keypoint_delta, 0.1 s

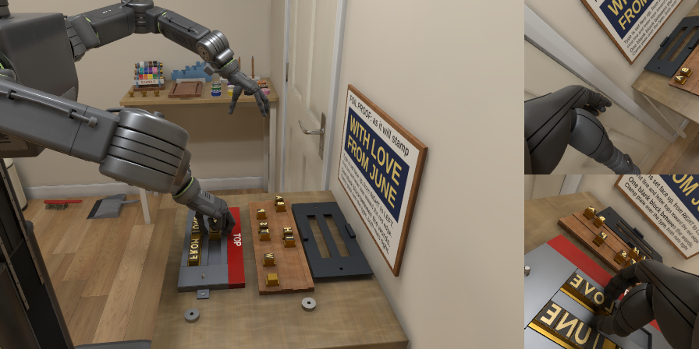R -110 524 708, 0 100 2, 100 0 6, 32, tips 13 17 104, 20 62 106, 5 61 105, -9 34 53, -19 34 48. L -42 342 1032, 0 100 0, -99 0 16, 81, tips 13 10 103, 18 -89 104, 3 -90 105, -11 -90 102, -24 -88 86. Base. Camera 555, 0 47 88, 100 0 0

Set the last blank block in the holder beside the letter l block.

R500496500495499500504499500t500500500i500500500m500500500r500500502l500500500 L500500500 B500500500
